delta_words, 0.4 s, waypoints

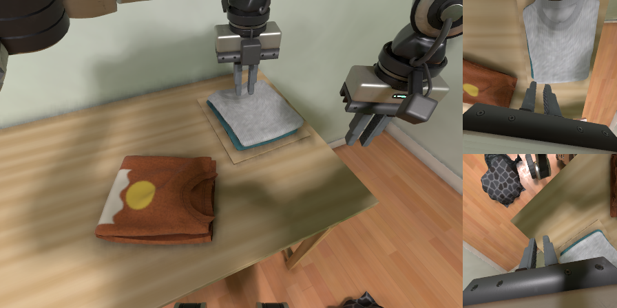R 220 290 263, 0 100 0, -100 0 9, 14. L 28 292 407, 0 100 -1, 99 0 14, 16. Base. Head 0 52. Camera 1263, 0 79 62, 100 0 0

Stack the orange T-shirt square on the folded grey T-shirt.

R right 1 near 1 tipaway 0 L right 2 near 1 tipaway 0 B507500520 E500500
